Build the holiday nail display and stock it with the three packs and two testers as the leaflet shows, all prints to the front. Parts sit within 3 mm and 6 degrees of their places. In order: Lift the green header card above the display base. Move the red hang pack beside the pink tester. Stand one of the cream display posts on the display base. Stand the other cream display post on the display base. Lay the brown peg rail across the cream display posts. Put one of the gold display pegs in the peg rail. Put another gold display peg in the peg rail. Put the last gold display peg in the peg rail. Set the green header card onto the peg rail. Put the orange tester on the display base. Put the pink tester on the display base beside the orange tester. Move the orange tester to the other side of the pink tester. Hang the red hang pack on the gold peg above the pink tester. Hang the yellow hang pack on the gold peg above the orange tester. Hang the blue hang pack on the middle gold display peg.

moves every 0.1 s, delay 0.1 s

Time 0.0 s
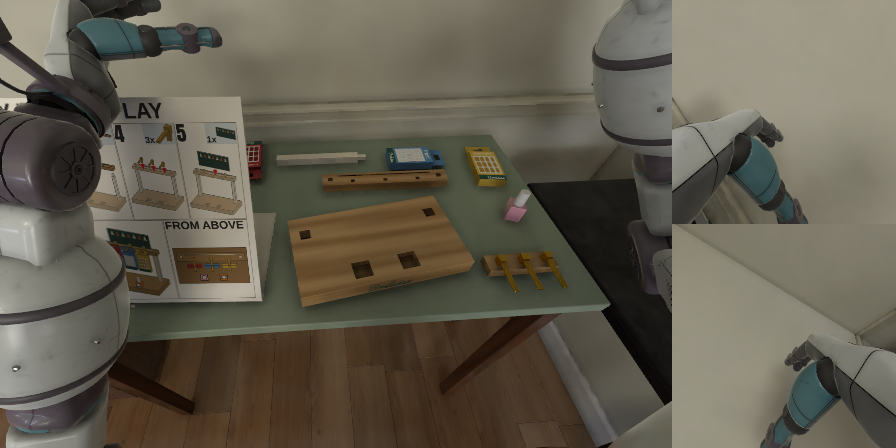C550 R587497403476497597597509524119t521486652i530630654m506630655e628590311 L449529363568496573573518434119t521513652i530370654m506370654e413633244

hold
R495502498498497498500 L500497501498499502500
R487504495496493496500 L499491503496499506500
R480505492494490494500 L499484505494498511500
R474506491492487493500e509492498 L499480506492497514500
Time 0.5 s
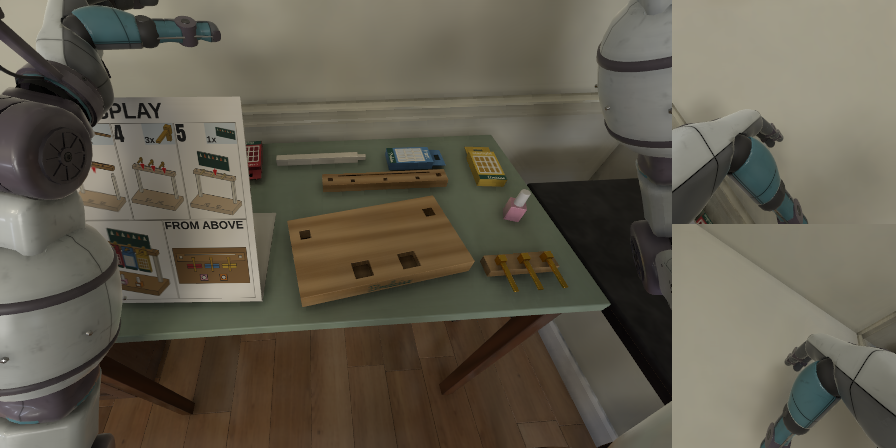C550 R583498402470502595595507530119t521486652i530630654m506630655e629590311 L449527363567503574572520434119t521514652i530370654m506370654e410630247

R472507490491485492500e510489498 L499478507491497515500
R472507490491484491500e508489499 L499478507491497515500
R471507490491484491500e506488501 L499478507491497515500
R471507490490484491500e505487503 L499478507490497515500
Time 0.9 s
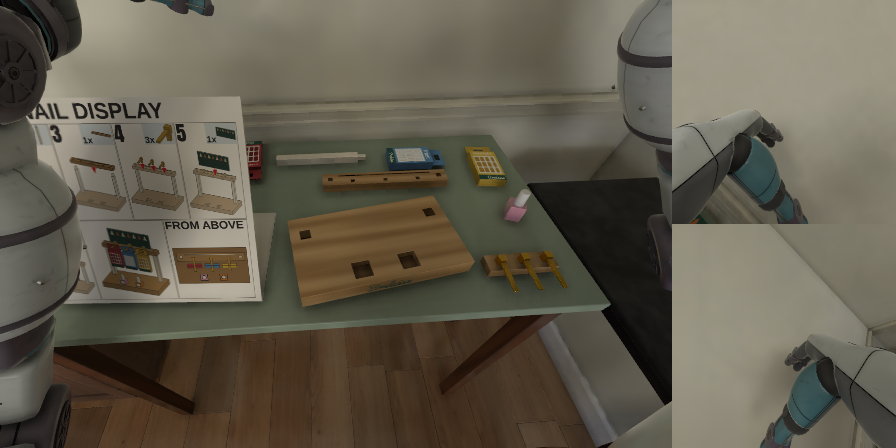C550 R570502397452518586587501549119t521486652i530630654m506630655e632586310 L448519367560526576571527435119t521514652i530370654m506370654e398614259

R471507490490484491500e503486505 L498478507490497515500
R470507490491484492500e502486506 L499478507491497516500
R470507491491484492500 L500479508491497516500
R470507491490484491500 L500479508491497515500
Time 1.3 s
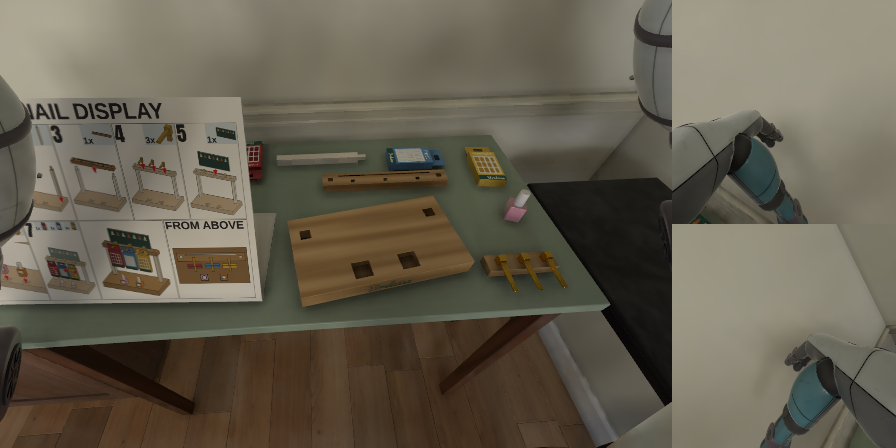C550 R556506392438535570574499567119t521486652i530630654m506630654e634581313 L448511370548548573567534434119t521514652i530370654m506370654e390593271

R474506492491486492500 L500481506492497513500
R479505494493489494500 L500485505493497510500
R486503496496493496500 L500491503496498506500
L500496501498500503500
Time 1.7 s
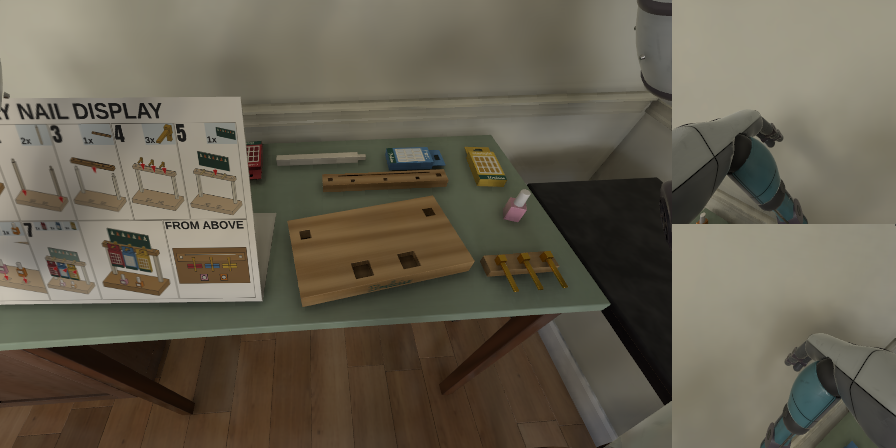C550 R546509389431549553561500579119t521486652i530630654m506630654e632575317 L447504372535563569564538433119t521514652i530370654m506370654e387575280

hold
R500500500500499500500
R500500500
hold
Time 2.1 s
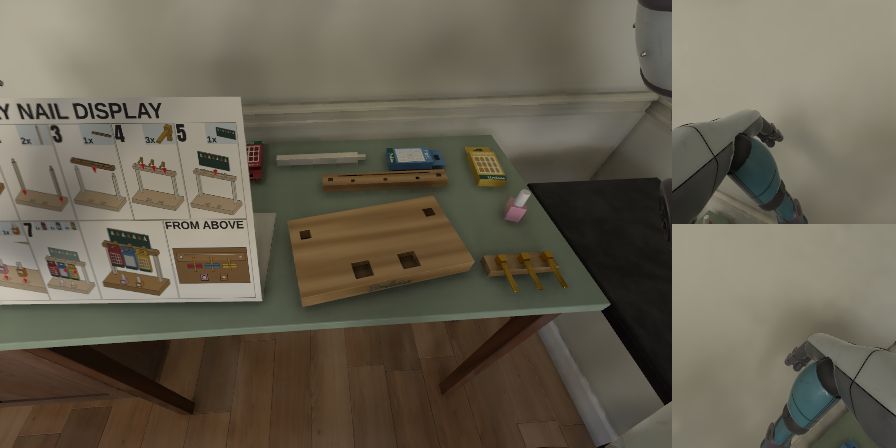C550 R545509388431550552560500580119t521486652i530630654m506630654e632575317 L447504372534565568563538432119t521514652i530370654m506370654e387573280

hold
hold
Le498498498
R500501500 L500501500
Re502499496 Le499498496
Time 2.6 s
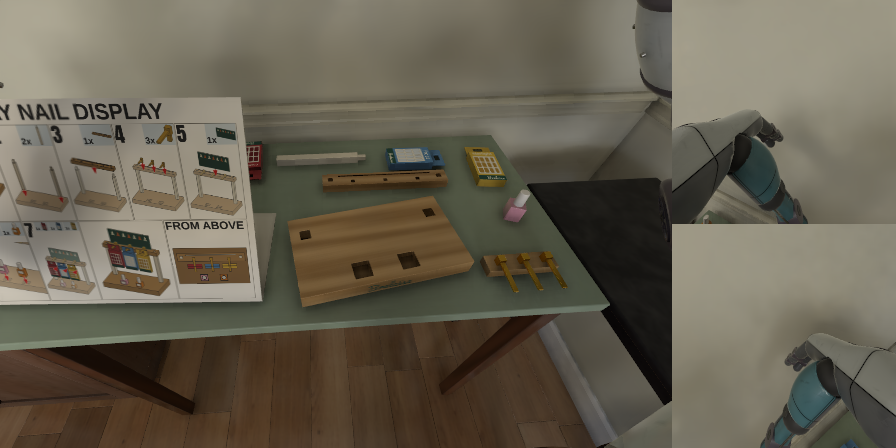C550 R545509388431550552560500580119t521486652i530630654m506630654e632575317 L447504373534565568563538432119t521514652i530370654m506370654e387573280

Re502498494 Le499498494
Re502496493 Le499497493
R500501500e502497492 L500501500e500498492
Re502497491 Le500497491
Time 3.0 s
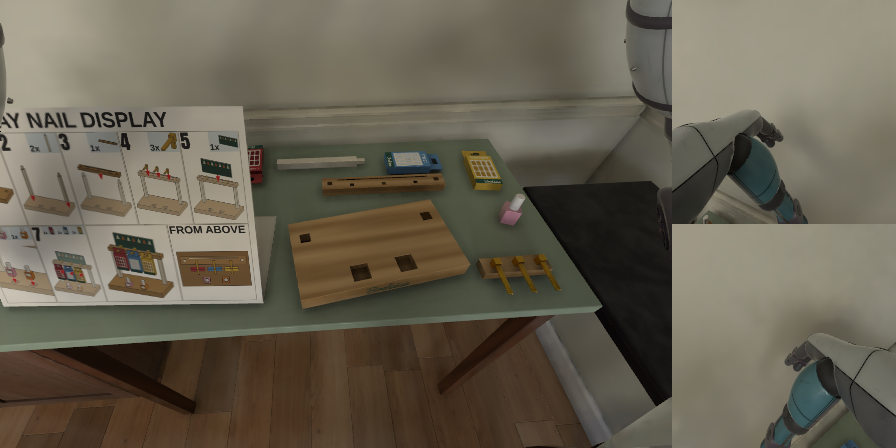C550 R545513389431550552560500580119t521486652i530630654m506630654e632578316 L447508374535564568563538432119t521514652i530370654m506370654e386576279

Re503496490 Le499496490
Re503495489 Le499496489
R500501500e503495488 Le499495489
Re502495488 Le499495488
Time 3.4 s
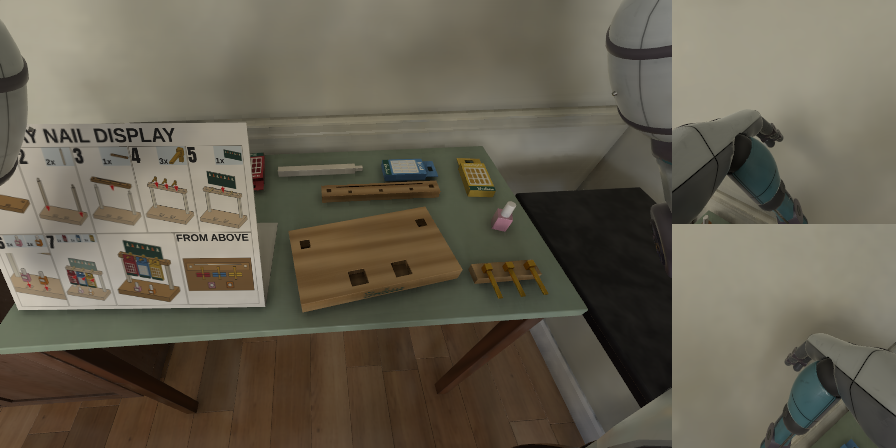C550 R544521391431550552560500580119t521486652i530630654m506630654e633584313 L446516375535564568563538432119t521514652i530370654m506370654e385581277

Re502495488 L500501500e500495488
Re502494488 Le500494488
Re501494488 Le499494487
Re501495487 Le500493487
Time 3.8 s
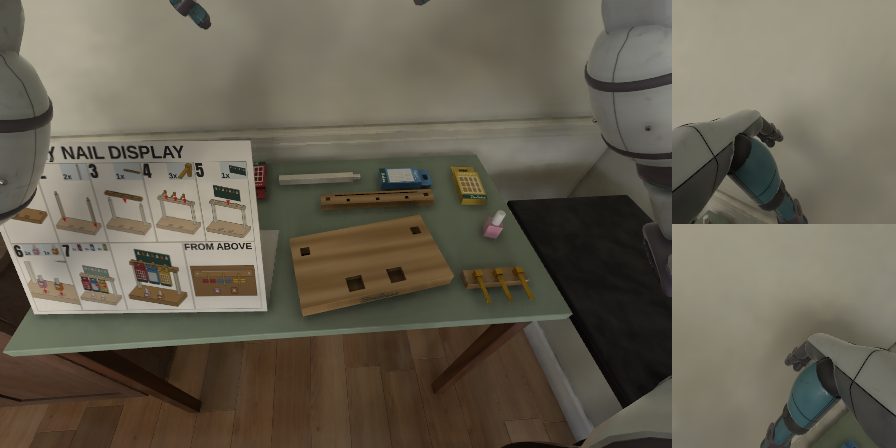C550 R543529393431550552560500580119t521486652i530630654m506630654e633590310 L445524377535564568563538432119t521514652i530370654m506370654e384587274

Re501494487 Le500493487
Re501494487 Le500493487
Re500494487 L500501500e500492487
Re500493487 Le500491486
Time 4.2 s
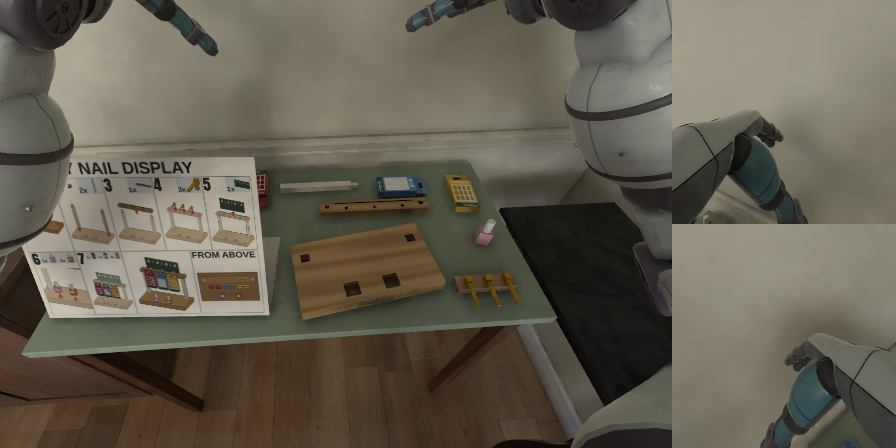C550 R542539395431550552560500580119t521486652i530630654m506630654e632596307 L444533379535564568563538432119t521514652i530370654m506370654e383593270

Re500492486 Le500491486
R500500500e500492486 Le500490486
Re500492486 Le500490486
R500500500e499492486 Le501489486
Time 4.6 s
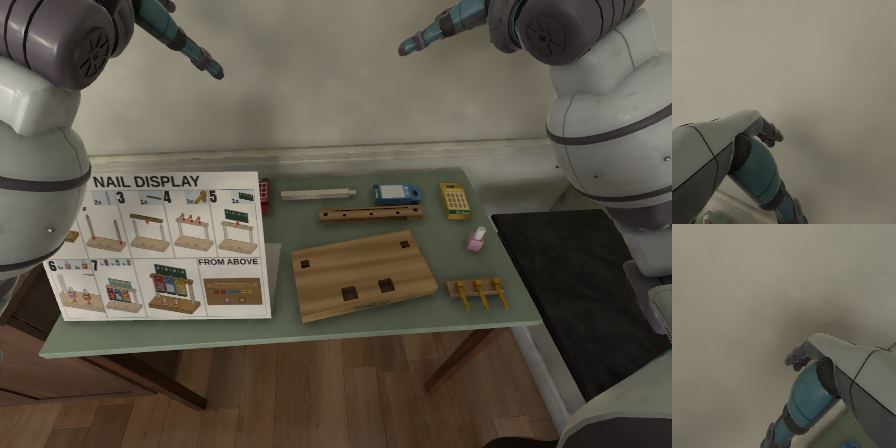C550 R541548397431550552560500580119t521486652i530630654m506630654e631603303 L443543382535565568563538432119t521514652i530370654m506370654e382599267

R500500500e499491485 L500500500e501488485
R500499500e500492488 Le500489487
Re500494491 Le500492491
R500500500e499496494 L500500500e501495494
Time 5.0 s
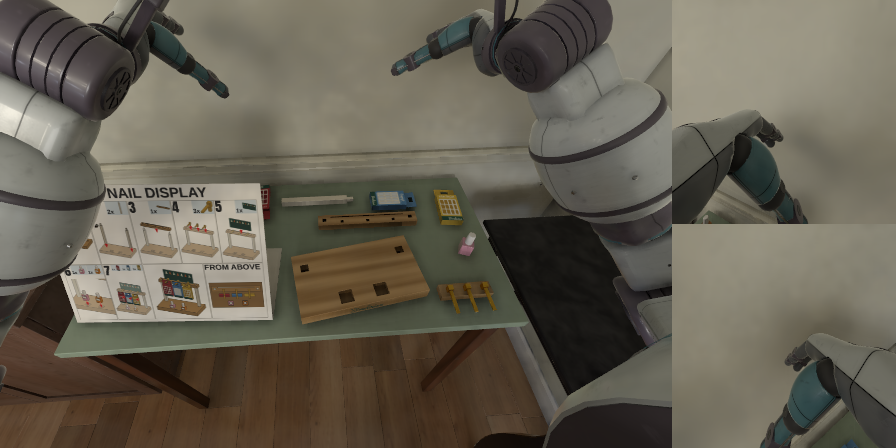C550 R540557400431550552560500580119t521486652i530630654m506630654e630608300 L442552385535565568563538432119t521514652i530370654m506370654e381603264

Re499496496 Le501495496
hold
hold
hold
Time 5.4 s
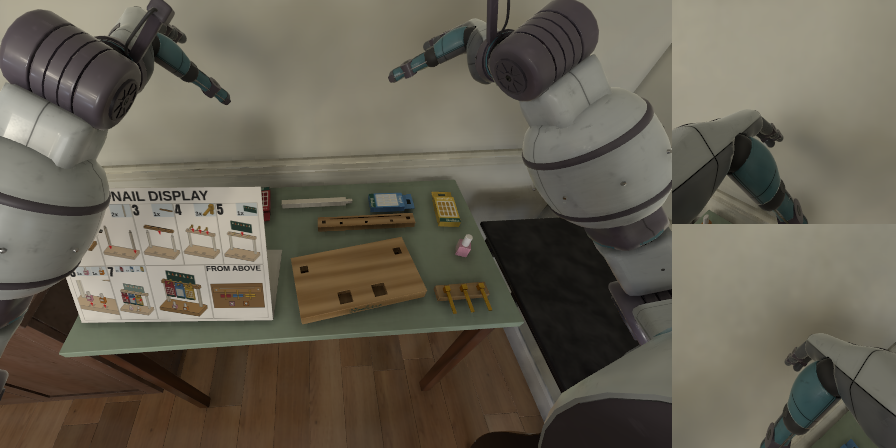C550 R540560401431550552560500580119t521486652i530630654m506630654e629610299 L442555386535565568563538432119t521514652i530370654m506370654e381604263

hold
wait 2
R501499500 L501499500
R502499499 L502499499 B501501500
R504499498 L504499498 B503502501
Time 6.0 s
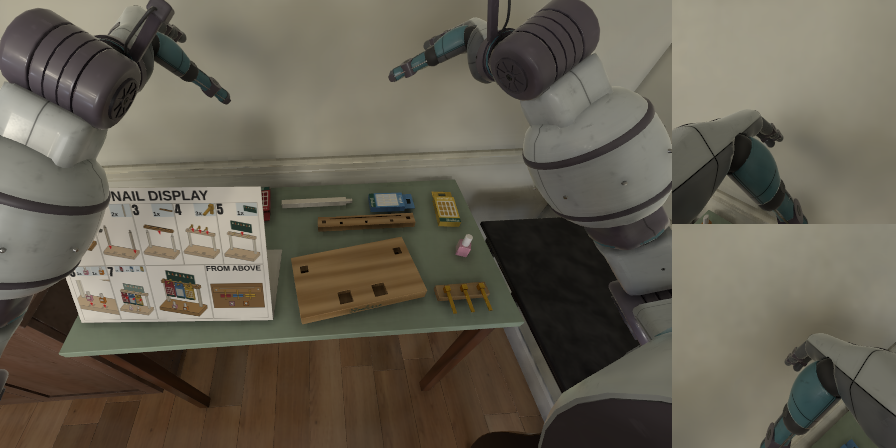C550 R540559401431550552560500580119t521486652i530630654m506630654e630610299 L442554386535565568563538432119t521514652i530370654m506370654e381604263

R506500497 L506500498 B505504501
R507500497 L507500498 B506505501
R508500496 L508500497 B507506501
R511499494500501500500 L510499495 B508506502
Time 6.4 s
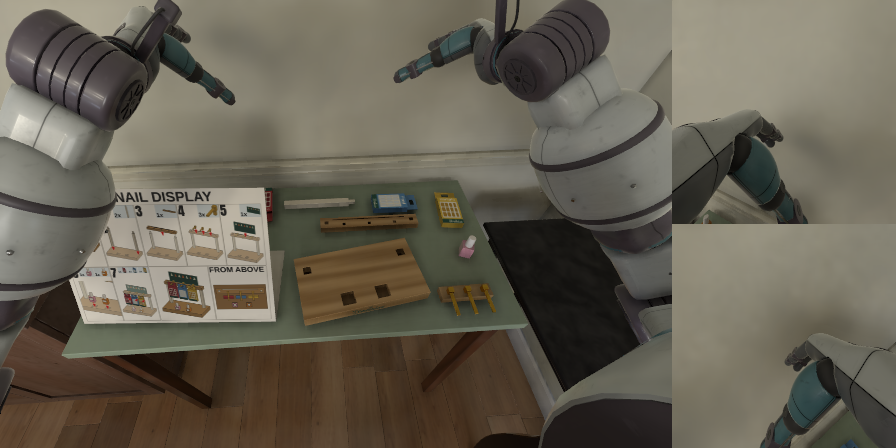C550 R542559400431550552560500580119t521486652i530630654m506630654e631610297 L444554385535565568563538432119t521514652i530370654m506370654e382604264

R513500493 L513500494 B509507502
R514500493 L514500494e504500503 B511508502
R515500493 L515500494500501500500e504500503 B512509502
R515500492 L515500494e505500504 B512509502
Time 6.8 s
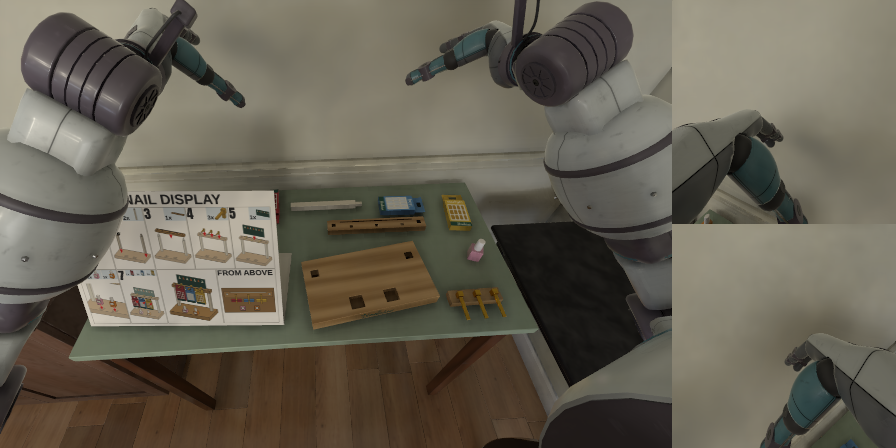C550 R547559397431550552560500580119t521486652i530630654m506630654e633611292 L449554382535564568563538432119t521514652i530370654m506370654e384605265

R516501491 L516501493 B512510502
R517499491500501500500 L517498492 B513510502
R517500491 L518499492 B513510502
R517500491 L517501494500501500500 B513510502
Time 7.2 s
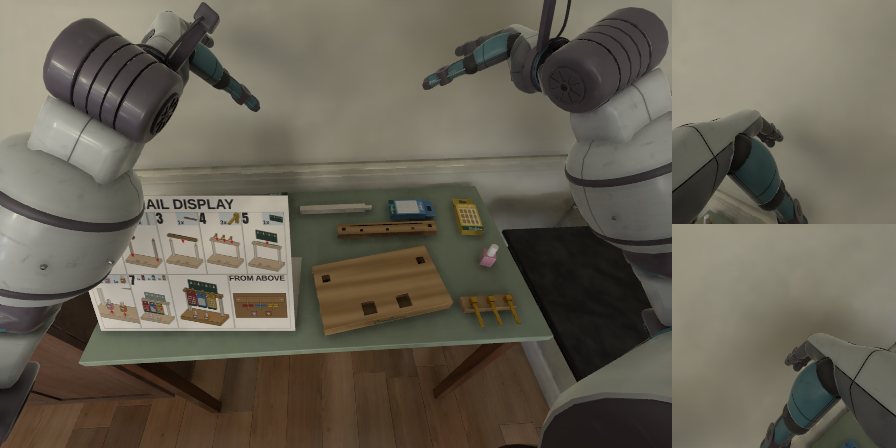C550 R554559394431550553561500579119t521486652i530630654m506630654e636612286 L456554379535564568562538432119t521514652i530370654m506370654e387606267

R517501491 L517500494 B512510502
R516500492 L516499493 B512510502
R515500492500501500500 L516499492 B512509502
R515500492e505501488 L515500493e505499506 B511508502
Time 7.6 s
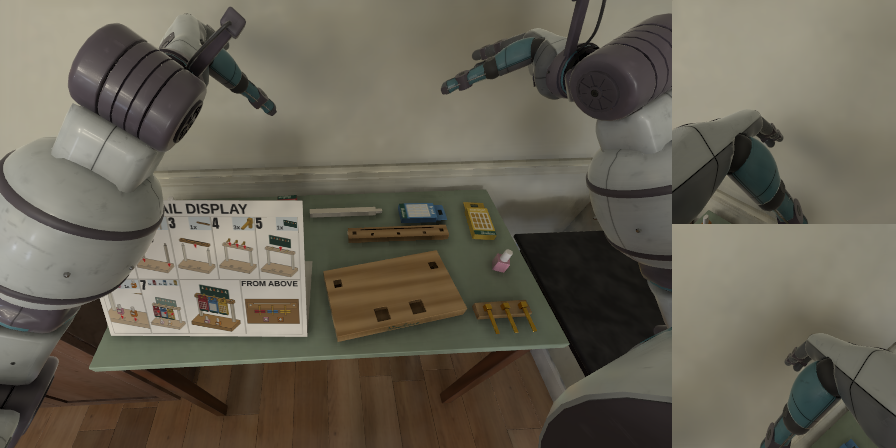C550 R562559390431550553561500579119t521486652i530630654m506630654e638615279 L463554376536564568562538431119t521514652i530370654m506370654e391607269

R514500493e504500489 L513501495 B510508502
R512500493 L512499495500501500500 B509507502
R510499494 L511499495 B508506502
R509500495 L509500496 B507505501
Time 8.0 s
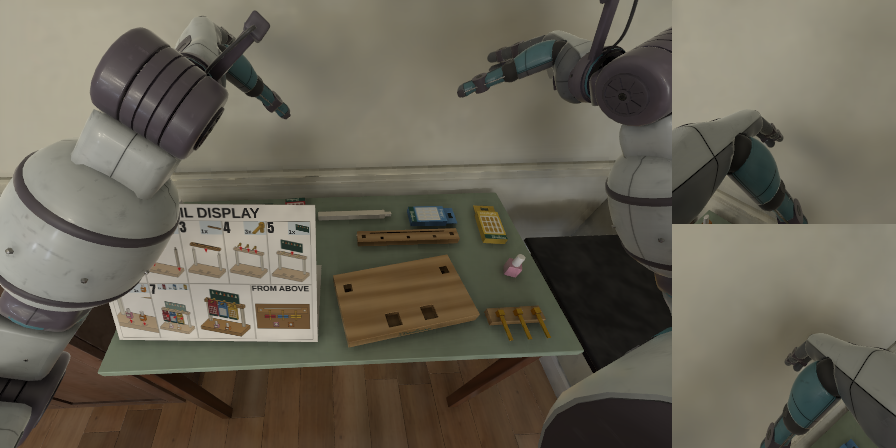C550 R567559386432550554562500579119t521486652i530630654m506630654e639616274 L469554373536564568561538431119t521514652i530370654m506370654e393607271

R508500496 L508500497 B506505501
R506500497 L506500498 B504504501
R503500498499501500500 L503500498 B503502501
hold
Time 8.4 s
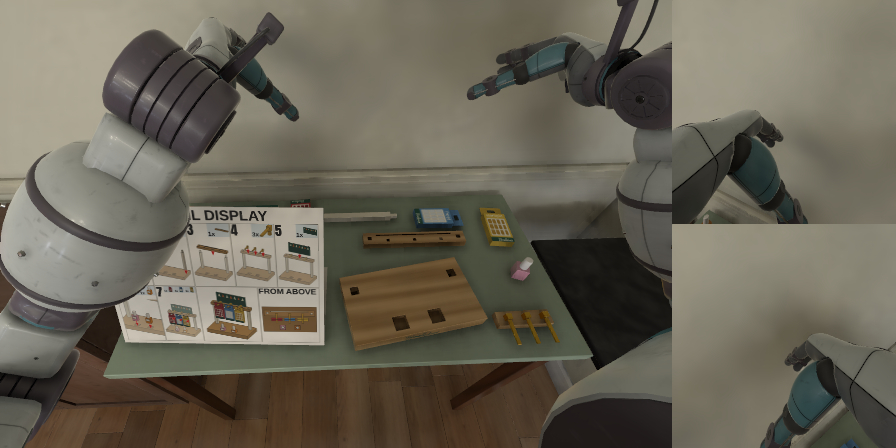C550 R571559385432550554562500579119t521486652i530630654m506630654e639617271 L472554372537564567561538431119t521514652i530370654m506370654e395608273

R501500500500500500500
hold
hold
hold
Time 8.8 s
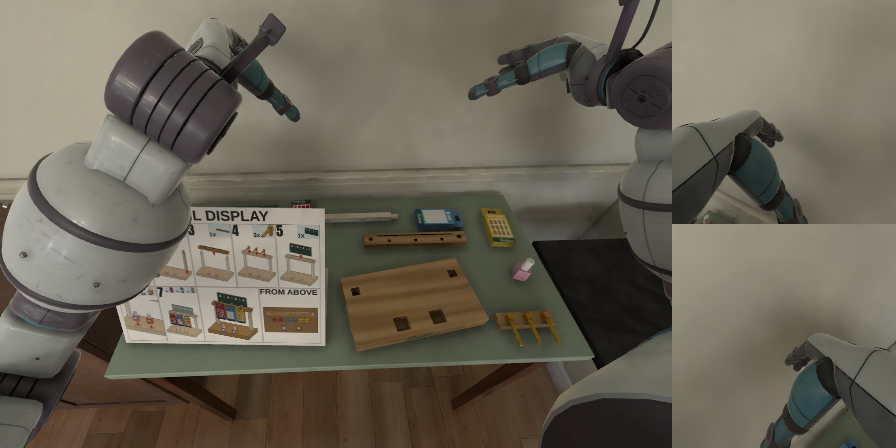C550 R571559385432550554562500578119t521486652i530630654m506630654e639617271 L473554372537564567561538431119t521514652i530370654m506370654e395608273

hold
hold
hold
hold
Ri499500500m500494500
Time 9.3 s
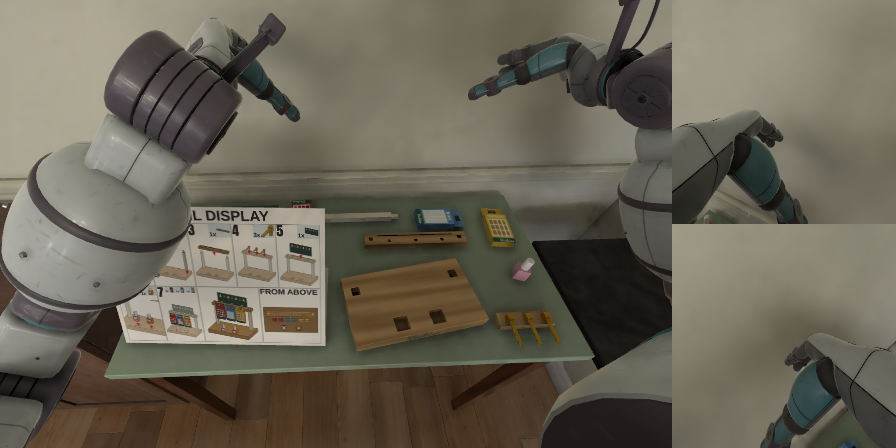C550 R571559385432550554562500578119t521486652i530630654m506630654e639617271 L473554372537564567561538431119t521514652i530370654m506370654e395608273

Ri496500500m500465495
Ri494500499m501436471
Ri493500499m502438449
Rm503463447
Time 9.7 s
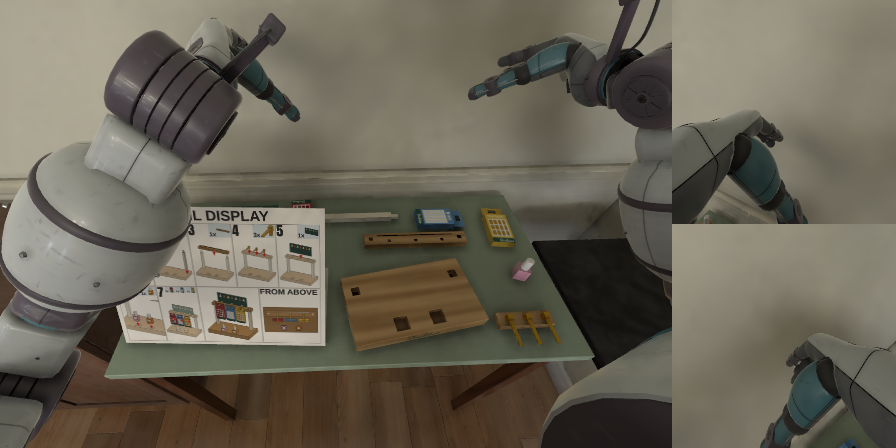C550 R571559385432550554562500578096t521486652i525629653m506578637e639617271 L473554372536564568561538431119t521514652i530370654m506370654e395608273

Rm502487468
hold
Rm500499496
hold
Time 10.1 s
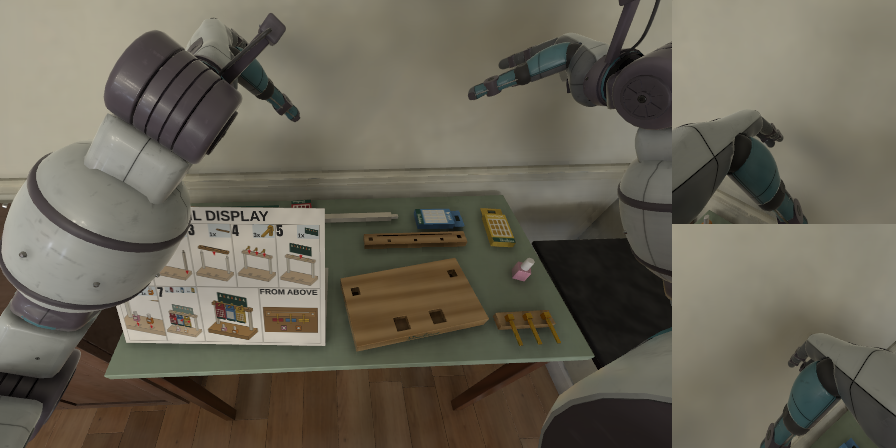C550 R571559385432550554562500578085t521486652i522630653m509554594e639617271 L473554372536564568561538431119t521514652i530370654m506370654e395608273

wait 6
R494506500502497496500t500501500i500492502
R487511501505493492500t500504501i500488502
R481516502507491489500t500507501i500487501
R479518502507490487500t500509501i500489500
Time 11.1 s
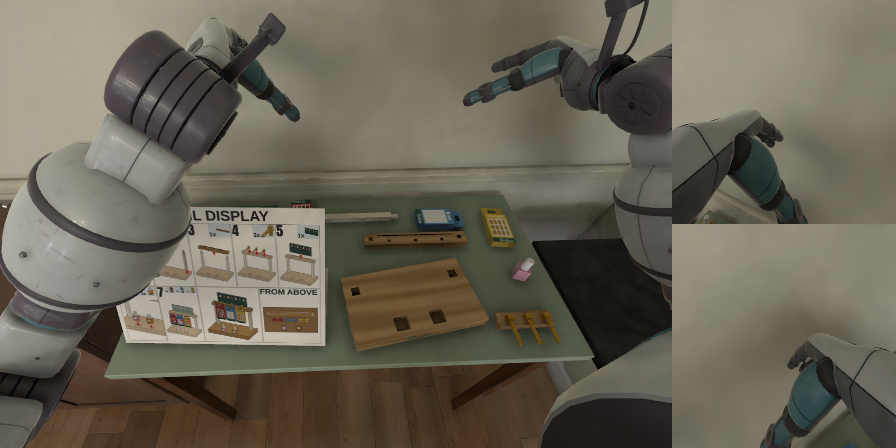C550 R568562385433552552558494581080t522488652i522622654m508555593e640617269 L473554372536564568561538431119t521514652i530370654m506370654e395608273

R477520502507489487500t500511500i500490500
R477519502508488487500t500511500
R477519501508488487500t500511500i500494500
R477519501508489487500t500506500
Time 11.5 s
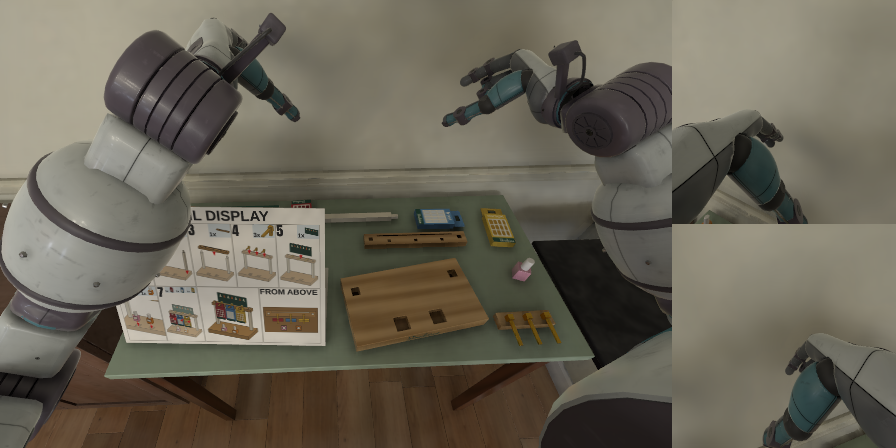C550 R559570385436560548541475588060t522501653i522609654m508555593e642616266 L473554372536564568561538431119t521514652i530370654m506370654e395608273

R477519501508489487500t500505500
R477520502508488487500t500501500i500498500
R477520502508488487500t500506500i500494500m500500499
R477520502508488487500t500502500i499500500m500499500e512483505
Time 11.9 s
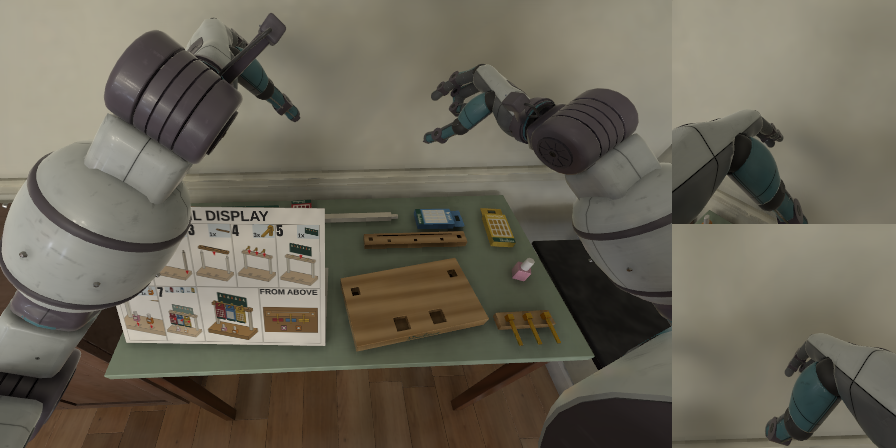C550 R549579386441567545520458589052t522508653i522605654m508555593e645613266 L473554372536564568561538431119t521514652i530370654m506370654e395608273

R477519501508488487500t500502500i500502500m500500501
R477519501508489486500m500500501
R476520502508489486500i500501500
R476520502508488487500
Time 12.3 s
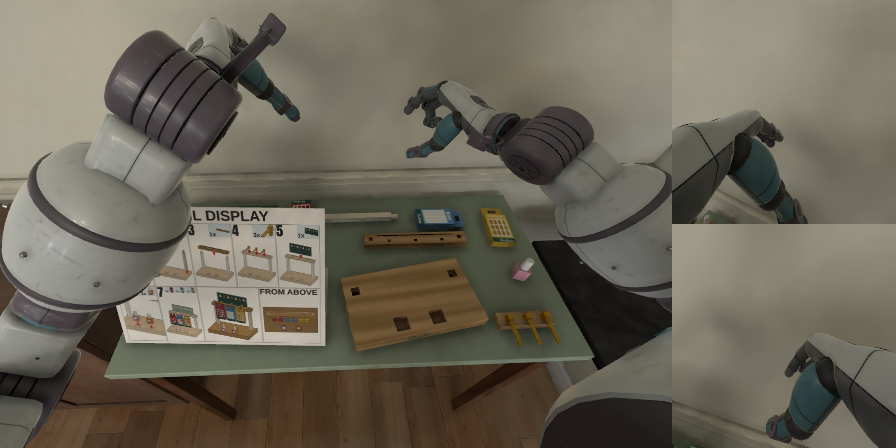C550 R540588386448574544495446584049t522510653i522605654m508554593e649606269 L473554372536564568561538431119t521514652i530370654m506370654e395608273

R477519501508488487500
R477520501507489487500
R476519501507489487500
R476520501508488487500
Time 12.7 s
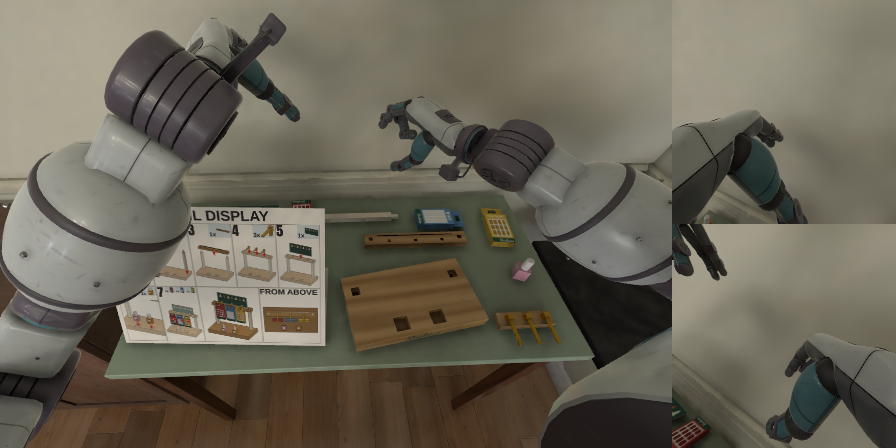C550 R530597387456578544470441575049t522510653i521605654m508554593e651598277 L473554372536564568561538431119t521514652i530370654m506370654e395608273

R476520502508488487500
R476520502507488487500
R477519501507489486500
R477519501508489486500
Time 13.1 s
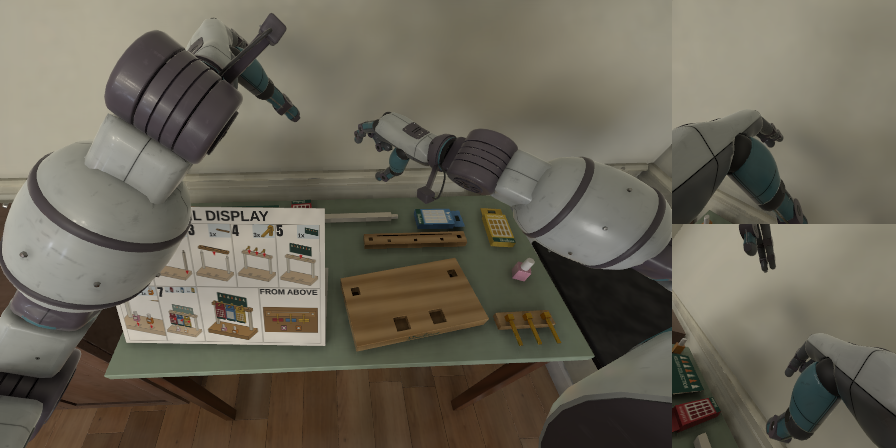C550 R520606388465581547446441561049t522510653i521605654m508554593e650593287 L473554372536564568561538431119t521514652i530370654m506370654e395608273

R476520501508488487500
R476520501507488487500
R476520501507488487500
R476520501507489487500
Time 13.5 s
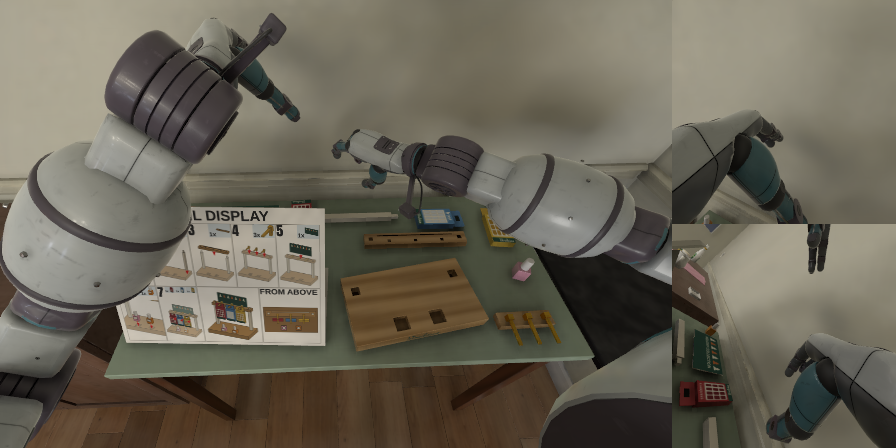C550 R510615388473582551426449543049t522510653i521605654m508554593e645591297 L473554372536564568561538431119t521514652i530370654m506370654e395608273

R476520500507489486500
R476520500508488486500
R477520500508488487500
R477521501507489487500
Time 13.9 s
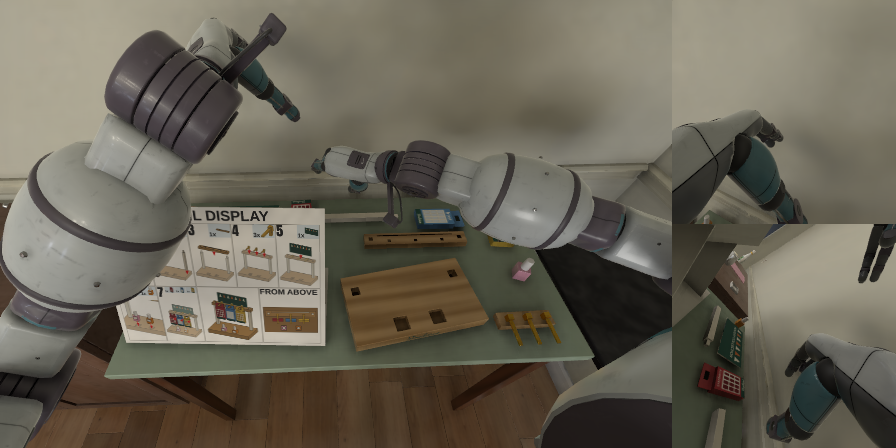C550 R500624389481580557411462524049t522510653i521605654m508554593e638592306 L473554372536564568561538431119t521514652i530370654m506370654e395608273

R476520501507489486500
R476520501507489486500
R476521500507489486500
R477523501507489487500
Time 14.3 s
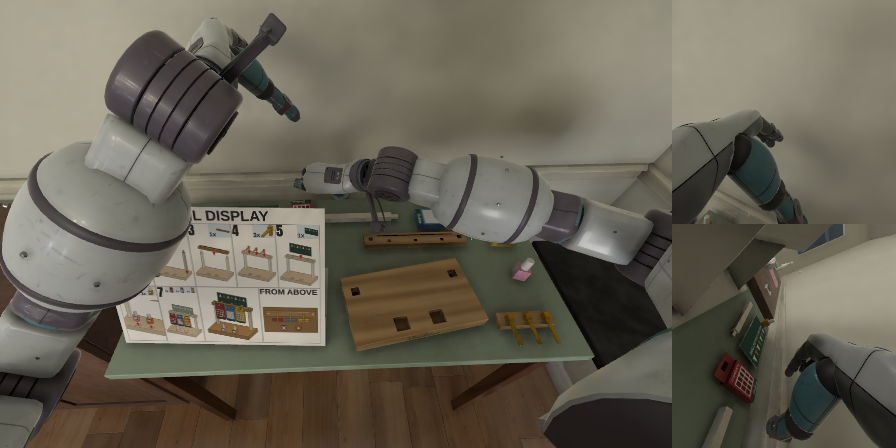C550 R491632390487576563402479505049t522510653i521605654m508554593e629594314 L473554372536564568561538431119t521514652i530370654m506370654e395608273

R477525503506490489500
R477527505505492491500
R482526507503495494500
R487522508
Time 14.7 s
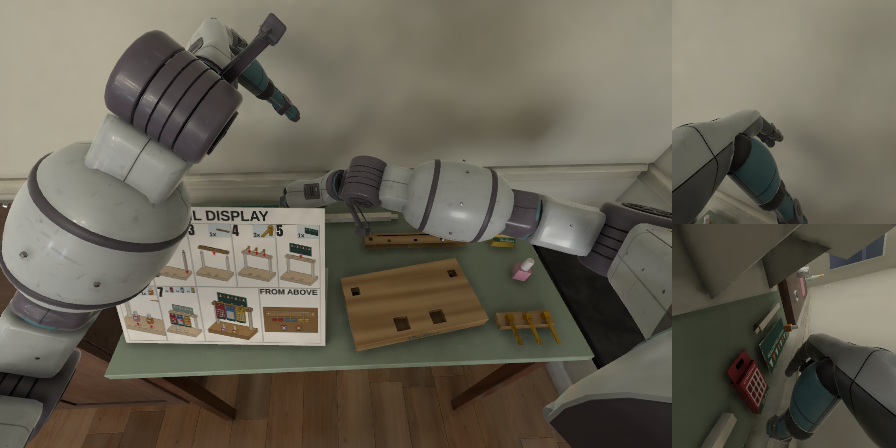C550 R481643391490572569401496489049t522510653i521605654m508554593e618597321 L473554372536564568561538431119t521514652i530370654m506370654e395608273

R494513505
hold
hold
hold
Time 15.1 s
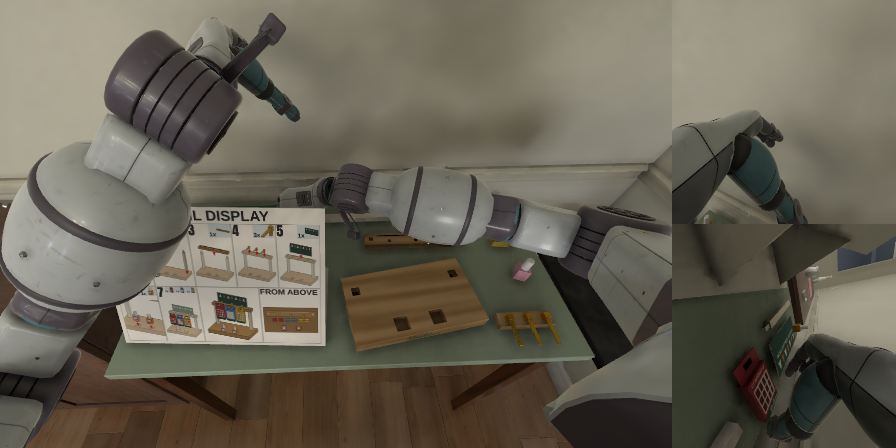C550 R477649394491571569401499488049t522510653i521605654m508554593e614600322 L473554372536564568561538431119t521514652i530370654m506370654e395608273

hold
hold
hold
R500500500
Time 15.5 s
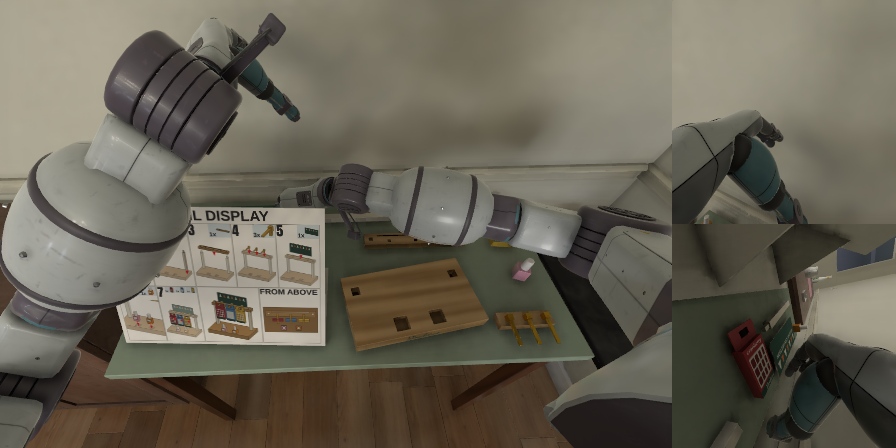C550 R478649393490571569401498488049t522510653i521605654m508554593e614600322 L473554372536564568561538431119t521514652i530370654m506370654e395608273

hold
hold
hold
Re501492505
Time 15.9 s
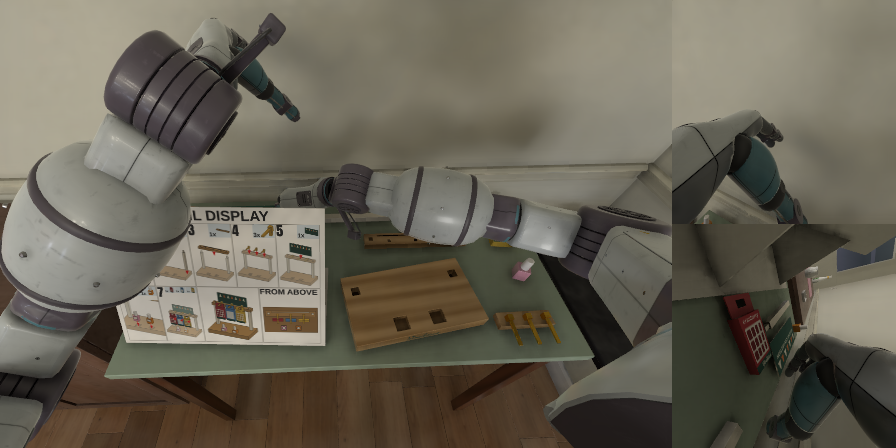C550 R478649394490571569401498488049t522510653i521605654m508554593e614600322 L473554372536564568561538431119t521514652i530370654m506370654e395608273

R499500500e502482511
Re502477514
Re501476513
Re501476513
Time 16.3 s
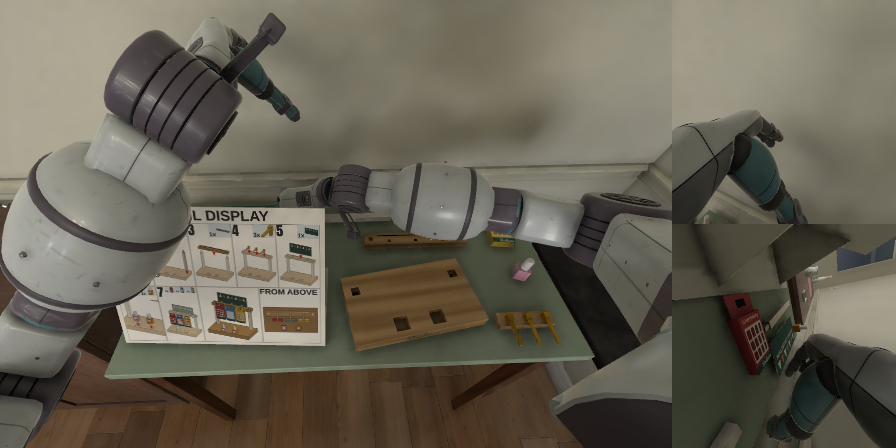C550 R477649393491571570401498488049t522510653i521605654m508554593e614594326 L473554372536564568561538431119t521514652i530370654m506370654e395608273

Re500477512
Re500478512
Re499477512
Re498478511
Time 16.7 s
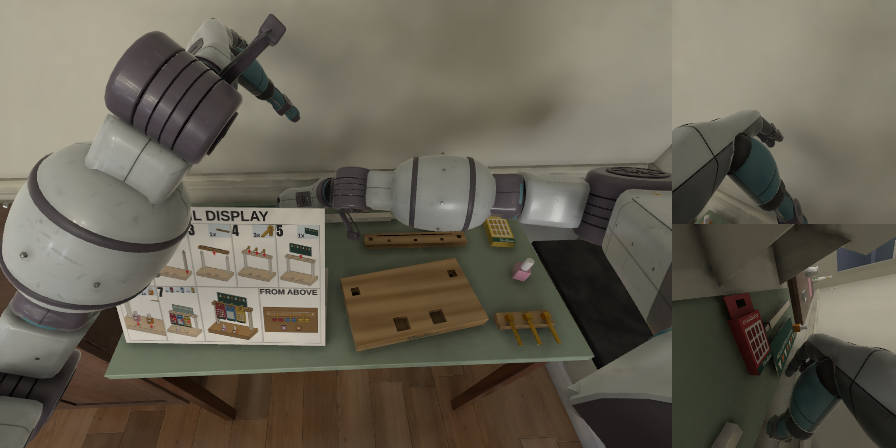C550 R477649394491571570401498488049t522510653i521605654m508554593e614584331 L473554372536564568561538431119t521514652i530370654m506370654e395608273

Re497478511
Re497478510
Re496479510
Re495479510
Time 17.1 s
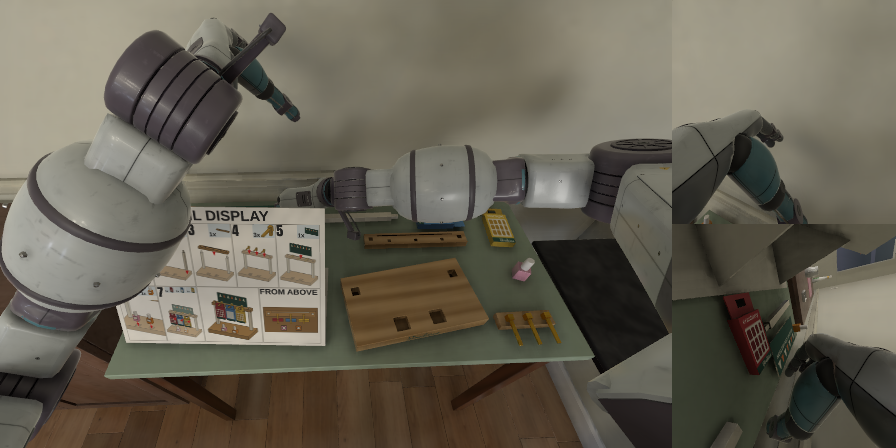C550 R478649394491571570401499488049t522510653i521605654m508554593e613575335 L473554372536564567561538431119t521514652i530370654m506370654e395608273

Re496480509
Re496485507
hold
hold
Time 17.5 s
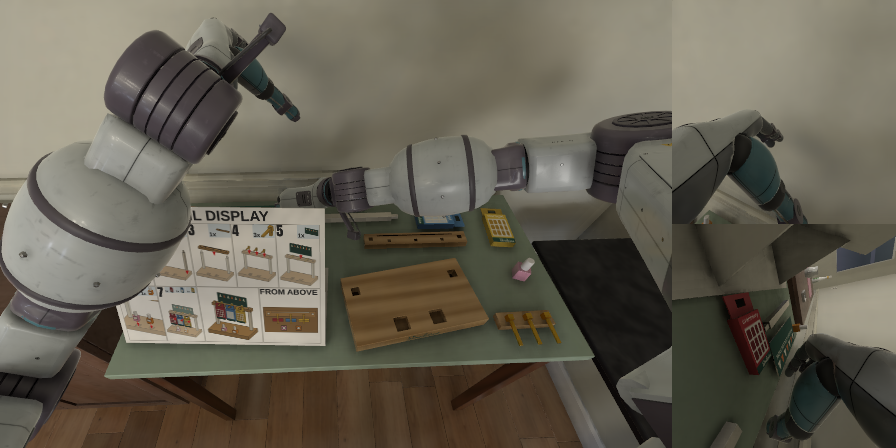C550 R478649394491571570401498488049t522510653i521605654m508554593e612568339 L473554372536564568561538431119t521514652i530370654m506370654e395608273

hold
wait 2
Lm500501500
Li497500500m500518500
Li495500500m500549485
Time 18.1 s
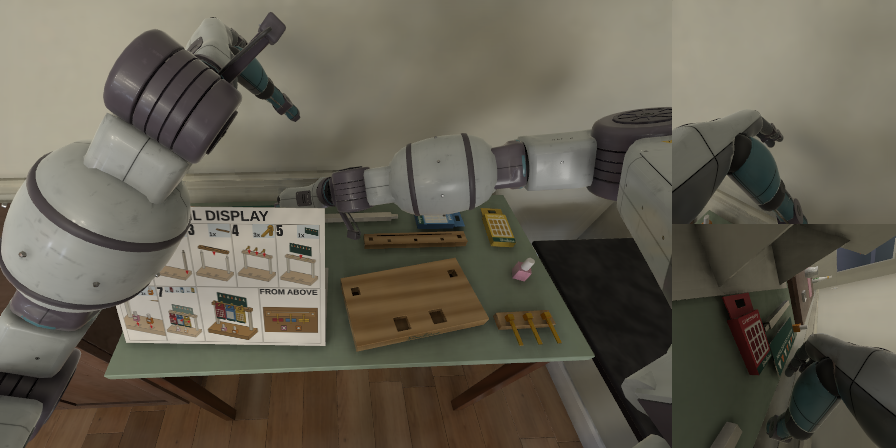C550 R478649394491572569401499488049t522510653i521605654m508554593e612567339 L473554372536564568561538431119t521514652i530370654m506370654e395608273

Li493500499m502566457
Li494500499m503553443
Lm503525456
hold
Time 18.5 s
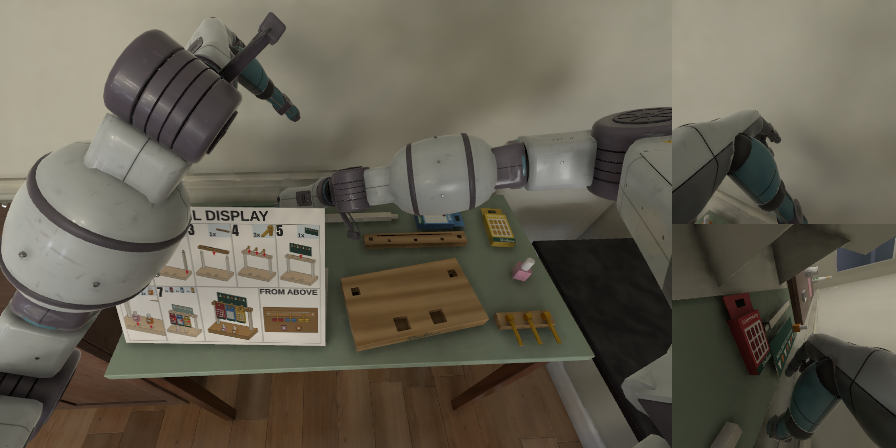C550 R478649394491572569401499488049t522510653i521605654m508554593e612567339 L473554372536564568561538431088t521514652i523371653m507439614e395608273

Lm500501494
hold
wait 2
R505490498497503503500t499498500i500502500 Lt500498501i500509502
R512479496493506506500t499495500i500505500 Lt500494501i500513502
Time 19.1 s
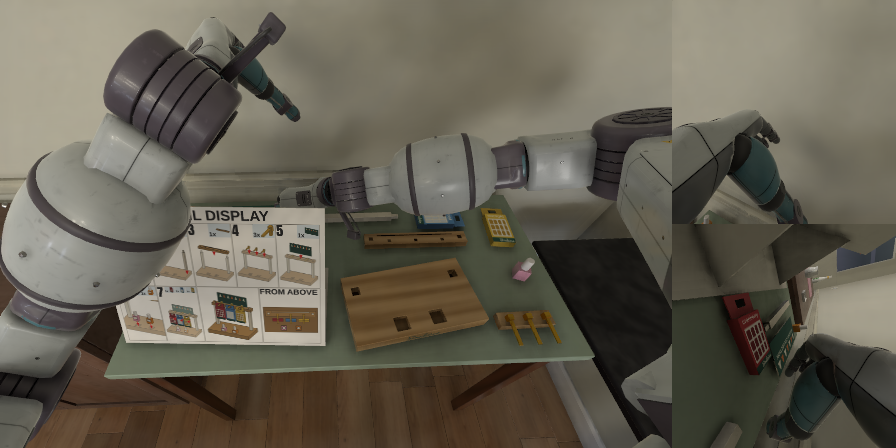C550 R478649394491572569401499488049t522510653i521605654m508554593e612567339 L473554372536564568561538431085t521514652i521371653m508445593e395608273

R517470495490508508500t500492500i500509500 Lt500491501i500514501
R519467496488510510500t500490500i500510500 Lt500489501i500512500
R519470498488510511500t500489500i500511500e524485487 Lt500489501i500510500
R518476500488510511500t500491500 Li500510500
